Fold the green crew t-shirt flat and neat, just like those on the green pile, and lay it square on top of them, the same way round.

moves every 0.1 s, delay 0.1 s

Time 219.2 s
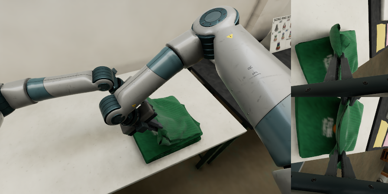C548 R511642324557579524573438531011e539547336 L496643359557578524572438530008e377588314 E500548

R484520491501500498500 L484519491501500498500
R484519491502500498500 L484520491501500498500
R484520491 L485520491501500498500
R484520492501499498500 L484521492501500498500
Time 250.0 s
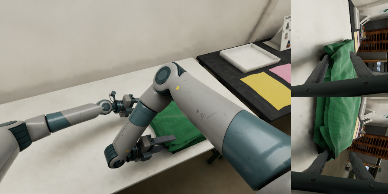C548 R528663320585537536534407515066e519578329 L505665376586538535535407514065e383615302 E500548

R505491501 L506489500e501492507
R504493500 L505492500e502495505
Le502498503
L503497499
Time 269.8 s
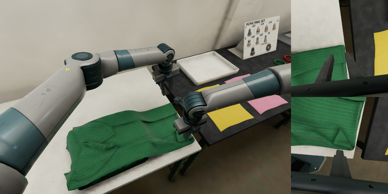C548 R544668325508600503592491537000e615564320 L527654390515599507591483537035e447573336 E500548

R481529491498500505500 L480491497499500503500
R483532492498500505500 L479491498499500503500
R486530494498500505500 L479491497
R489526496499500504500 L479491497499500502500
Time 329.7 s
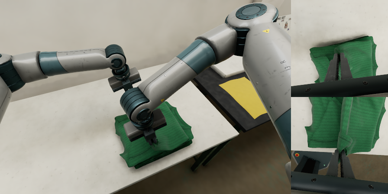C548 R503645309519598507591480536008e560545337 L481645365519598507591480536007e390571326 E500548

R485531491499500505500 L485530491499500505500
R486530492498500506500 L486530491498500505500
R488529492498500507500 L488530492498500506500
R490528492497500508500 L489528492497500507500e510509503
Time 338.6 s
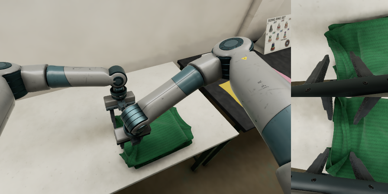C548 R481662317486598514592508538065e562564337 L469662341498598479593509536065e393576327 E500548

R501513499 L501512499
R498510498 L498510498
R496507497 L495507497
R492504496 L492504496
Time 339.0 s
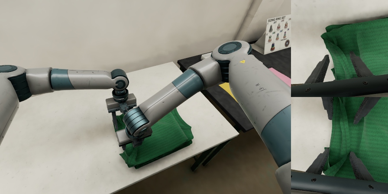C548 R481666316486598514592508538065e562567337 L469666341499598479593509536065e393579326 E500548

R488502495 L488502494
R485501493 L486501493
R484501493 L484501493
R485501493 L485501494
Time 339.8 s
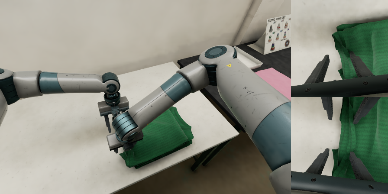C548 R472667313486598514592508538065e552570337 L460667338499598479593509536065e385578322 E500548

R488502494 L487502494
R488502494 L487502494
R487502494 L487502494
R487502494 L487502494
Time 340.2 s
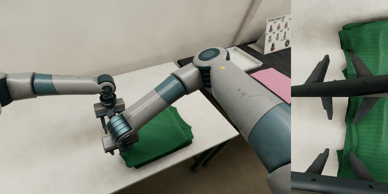C548 R467668312486598514592508538065e548571336 L456668336499598479593509536065e381578320 E500548

R487502494 L487502494
R487501493 L487501494
R486501493 L487501494
R486501493 L486500493
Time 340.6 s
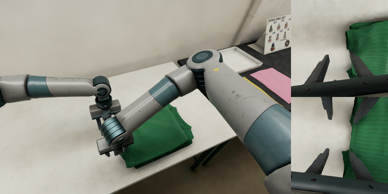C548 R463669310486598514592507538065e543572336 L451669335499598479593509536065e377578317 E500548

R485501493 L486500493
R486500494 L486499493
R486498494 L486498493
R486495494 L486496494
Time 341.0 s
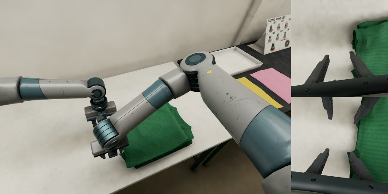C548 R458669308486598514592508538065e538574335 L447669333499598479593509536065e373577314 E500548

R487492494 L487493494
R488490494 L489490495
R491490495 L491490495
R494492497 L494491496
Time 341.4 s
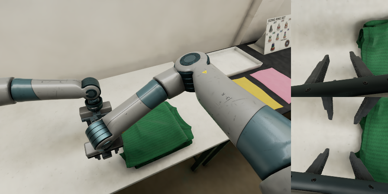C548 R454667307486598514592508538065e534573334 L442667332499598479593509536065e370576312 E500548

R497494498 L497494497
hold
L500498499
hold
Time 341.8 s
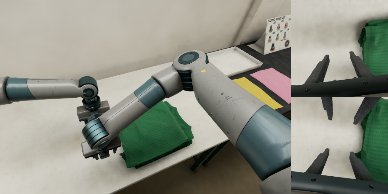C548 R453666306486598514592508538065e533572334 L441666331499598479593509536065e369575311 E500548

hold
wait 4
B499503500
B495513500
R501499498 B490526500
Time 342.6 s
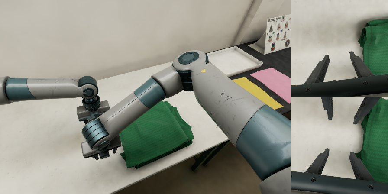C548 R452665306486598514592508538065e531572333 L441665331498598479593509536065e367575310 E500548

B486539500
B482549501
B480555501
B479556500
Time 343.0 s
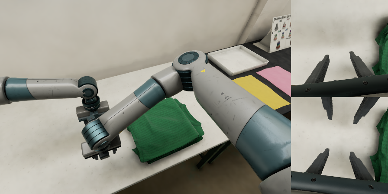C548 R453665306486598514592508538065e533572334 L441666331499598479593509536065e368575311 E500548

B480554500
B482548500
R503499500 B486539500
B490527500
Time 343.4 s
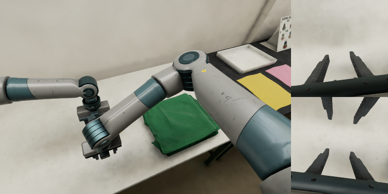C548 R454666307486598515592507538065e535572335 L442666331499598479593509536065e370575312 E500548

B495514500
hold
hold
hold
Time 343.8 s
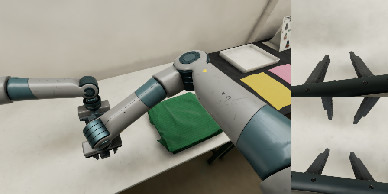C548 R454666307486598514592508538065e534572334 L442666331499598479593509536065e369575312 E500548

hold
hold
hold
hold
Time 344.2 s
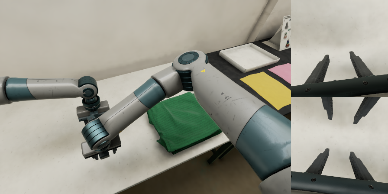C548 R453666306486598514592507538065e533572334 L441666331499598479593509536065e369575311 E500548

hold
hold
hold
hold
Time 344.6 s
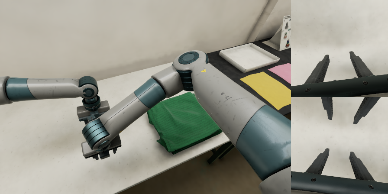C548 R453666306486598514592508538065e533572334 L441666331499598479593509536065e368575311 E500548

R505500499501500498530 L504500501501500498530
R510500500501500495500 L508500504503500496500
R518502501502501492500 L515501508505499492500
R523503502503501488500 L520502512506499489500
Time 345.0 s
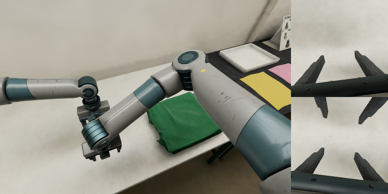C548 R455666307490598515593503538095e532571334 L443666332503598481593504537095e368576310 E500548

R530504502504502485500 L525504515508498486500
R535504503505502481500 L529504519509498484500
R539504503506502479500 L532504520511498482500
R542504504506502478500e482503494 L534504523512498480500
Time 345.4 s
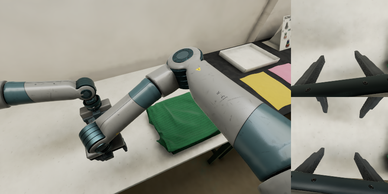C548 R466668308509598520592484536095e527568333 L452668338519598491591486538095e366579308 E500548

R542503503506502478500e487513494 L535504522512498480500
R543503503506502478500e489516494 L535503523512498479500
R543503503506502478500 L536502523512498479500
R542503503506502477500 L535502523512498479500
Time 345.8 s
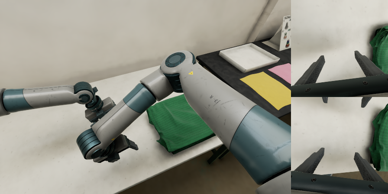C548 R479669309533591526586460532095e523572331 L463669346541591503584461536095e364585304 E500548

R541502503506502477500 L534502522512498480500
R541501503506502477500 L534501522512497480500
R541501503506502478500 L534501522512497480500
R542501503506502478500 L534501522512497479500
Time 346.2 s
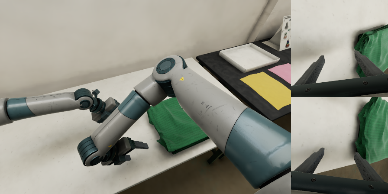C548 R492670310555578530573438527095e517574328 L474670353560579515572439532095e365593300 E500548

R541501503506502478500 L534500522513498479500e508526493
R541500502506502478500 L534500522513498479500
R539500502506502478500 L533499521512498480500
R538499502506502479500 L531499521511497481500
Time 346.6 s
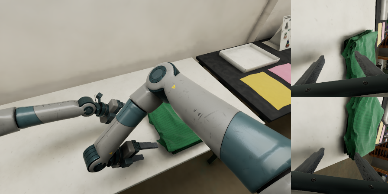C548 R506670311573560533556420521095e513579326 L485670361576560525555420524095e367601299 E500548

R534499502505502481500 L528500519510497483500
R529499501505501483500 L524500517509497485500
R523499501504501487500 L519499512508498488500
R517499500503501490500 L514499508506498491500
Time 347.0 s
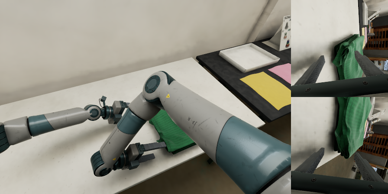C548 R515670312584542535539409515095e511584323 L493671366584543532540410517095e373614295 E500548

R511499500 L508498504504499494500
L504499502
hold
hold
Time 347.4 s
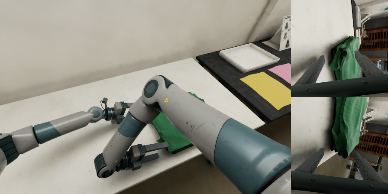C548 R518670312586538535535407514095e510586322 L495671368586538534535407514095e376620291 E500548

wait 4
L502498499
hold
hold
hold
R503499501 L504499499
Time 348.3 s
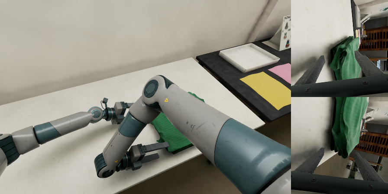C548 R518670312586538535535407514095e510586322 L495670368586537534535407514095e376620291 E500548

R505499502 L506500499
R507499504 L510501500
R509500506 L512502500e508500508
R511500508 L515503501
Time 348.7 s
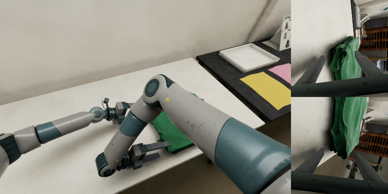C548 R519670314586538535535407514095e512585323 L497671368586537534535407514095e377621292 E500548

R513500509 L517503501
R515499508 L519502502500499500500
R516499508 L519501502
R518499507 L519500503
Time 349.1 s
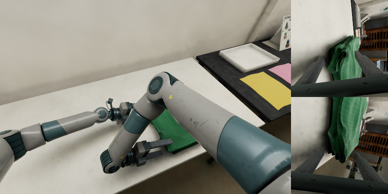C548 R524670317586538535535407514095e515584325 L502672369586537535534407514095e381620296 E500548

R519499507 L519499503
R519499506 L518498504
R519499506500500499500 L516498504
R517499504 L514498504
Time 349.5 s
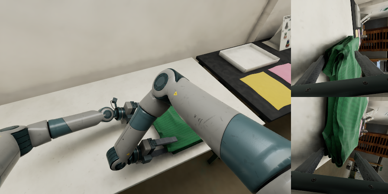C548 R529670319586537535535407514095e519583327 L508672371586537535534407514095e385620300 E500548

R514498503 L511498503
R509496502 L508495502
R507493501 L506492500e503491510
R505489501 L505488500
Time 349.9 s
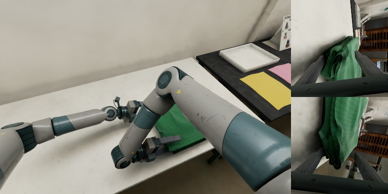C548 R533670320586537535534407514095e522582328 L511671372586537535534407514095e387618302 E500548

R503486500 L504484499
R502485500500500500500 L503483499
R502486499 L503482499
R502487499 L504483498e499469521
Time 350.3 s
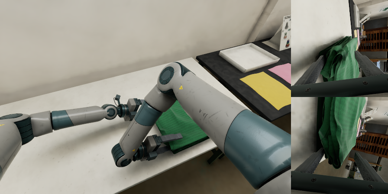C548 R533665320586537535534407514095e523578330 L511667372586537535534407514095e386611308 E500548

R502488499 L503483498e501463524
R501489499 L503485498e502465522
R501490499 L502487498e502471517
R501492499 L502489498
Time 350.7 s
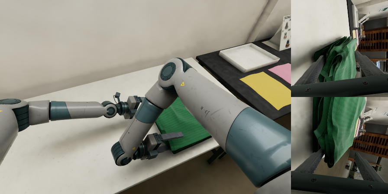C548 R534662320586537535534407514095e523575330 L512663372586537535534407514095e386599315 E500548

R501494499 L501491498
R501496499
hold
hold
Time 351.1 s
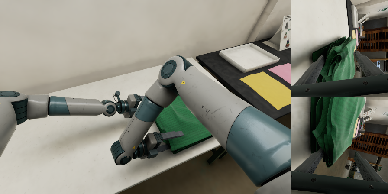C548 R534661321586537535534407514095e523574331 L512661372586537535534407514095e386595317 E500548

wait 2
L502499497
L502500497
L502502497
L502503497
L502505497
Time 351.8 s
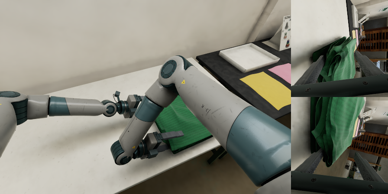C548 R534661321586537535534407514095e523574331 L512662372586537535534407514095e386597316 E500548

L502505497
L502506496e499526485
L502506496e499530482
L502507496e500535479
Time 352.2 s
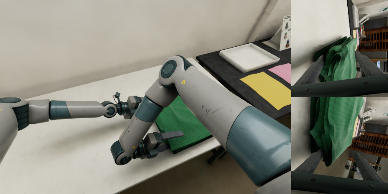C548 R534661321586537535534407514095e523574331 L511665372586537535535407514095e386603312 E500548

L501506496500500500500e501536477
L501506497e502531480
L501506497e503525484
L501507497e503519488
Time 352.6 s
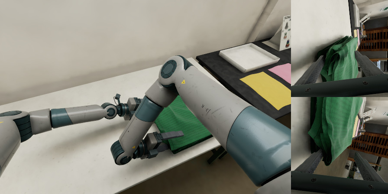C548 R534661321586537535534407514095e523574331 L511667372586538535535407514095e386612307 E500548

L501507497e504516490
L501507497e504515491
L501506498e504514491
L500506498e504514492
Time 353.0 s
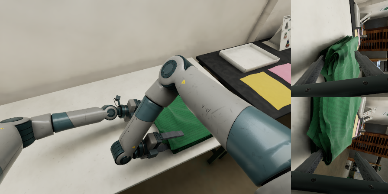C548 R534661321586537535534407514095e523574331 L511670371586538535535407514095e386616304 E500548

L500505498e504512492
L500504498e503510494
L501502498e504508496
Le503505497
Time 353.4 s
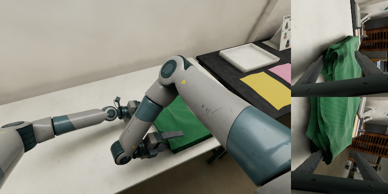C548 R534660321586537535534407514095e523574331 L511672371586537535535407514095e387619302 E500548

hold
hold
L501499499
L501499499
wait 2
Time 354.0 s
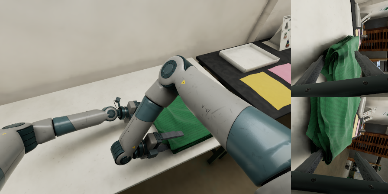C548 R534661321586537535534407514095e523574331 L511673371586537535535407514095e387620301 E500548

L500498499
L499497498
L497495498
L496494497
L496492498
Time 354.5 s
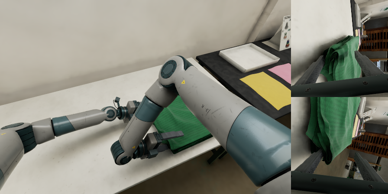C548 R534661321586537535534407514095e523574331 L510672371586537535535407514095e386619301 E500548

L497490497
L498489498
L499488498
L500487498
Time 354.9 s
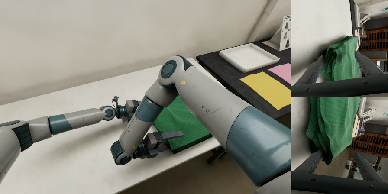C548 R534661321586537535534407514095e523574331 L508669371586537535535407514095e384616302 E500548

L501487498
L502487498501501501500
L502488498
L502487498
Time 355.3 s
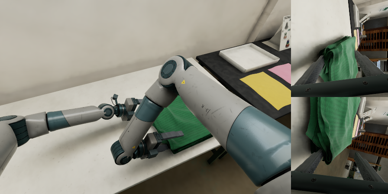C548 R534661321586537535534407514095e523574331 L508665371586538535535407513095e383611305 E500548

L502488498500500500500e498493505
L503488498e499498501
L503489498e500502499
L504490498e501503498
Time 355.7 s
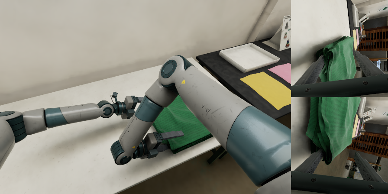C548 R534660321586537535534407514095e523574331 L508662371586538535535407514095e382609306 E500548

L503493498
L503495498
hold
hold
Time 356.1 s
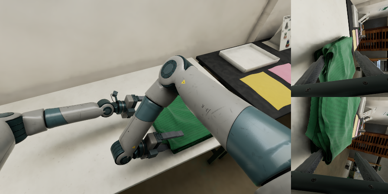C548 R534661321586537535534407514095e523574331 L509661371586538535535407514095e382610305 E500548

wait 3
L502498497
hold
L502498497
hold
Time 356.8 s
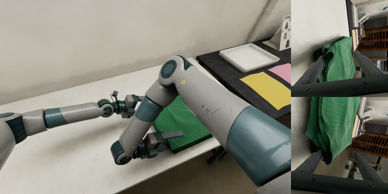C548 R534661321586537535534407514095e523574331 L509660371586537535535407514095e382610305 E500548

L502498498
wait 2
R502499500 L504498499
R504499500 L505498499
R506499501500500501500 L507497500
R507499501 L508497500
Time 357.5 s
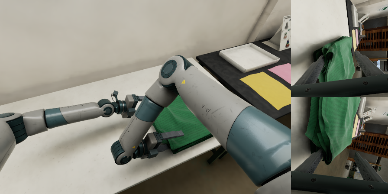C548 R534661321586537535534407514095e524574331 L510660371586537534535407513095e383610306 E500548

R506499501 L508497500
R505499500 L507497500
R504499500
L504498499
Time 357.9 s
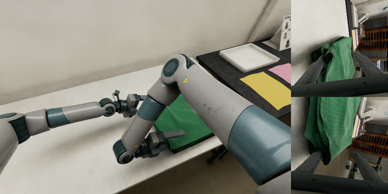C548 R536660321586538535535407514095e525573331 L511660372586537535535407514095e384611306 E500548

hold
hold
hold
R499502499500500500460 L500502497500499500460
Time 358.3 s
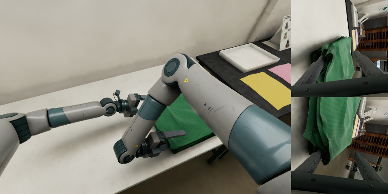C548 R536660321586538535535407514095e525573332 L512660372586537535535407514095e384611306 E500548

R498505498500500500460 L499505497499499500460
R496508497501500500460 L498509496499499500460
R496509497501500500460 L497510497500500500460e501503498
R496509497501500500460 L497510496500500500460e501507496
